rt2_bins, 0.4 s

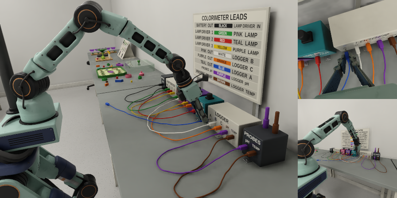R 697 -155 839, 42 -1 -91, -2 -100 0, 13. Base. Camera 233 -973 1266, 25 91 -33, 95 -29 -7

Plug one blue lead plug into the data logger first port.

0 143 127 128 128 128 128 254 128 128 128
